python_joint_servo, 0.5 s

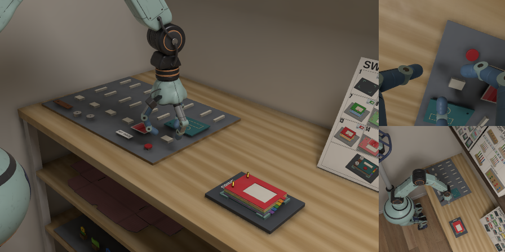R joints 16 29 113 0 29 -96, 422 -139 63, 1 -4 -100, 17 98 -4, 61, tips 0 -39 141, 33 19 141, -33 20 142. Torso joints 272. Base. Camera -264 -878 580, 64 62 -44, 70 -71 2
arm.servo_j([0.283, 0.511, 1.966, 0.000, 0.504, -1.680])
arm.gripper.move(0.061)
arm.move_thumb(0.000, -0.039, 0.141)
arm.move_index(0.033, 0.019, 0.141)
arm.move_middle(-0.033, 0.020, 0.142)
torso.move(0.272)
base.move(0.000, 0.000, 0.000)

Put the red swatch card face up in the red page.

arm.servo_j([0.051, 0.534, 1.952, -0.071, 0.514, -1.521])
arm.gripper.move(0.062)
arm.move_index(0.034, 0.020, 0.141)
arm.move_middle(-0.034, 0.020, 0.141)
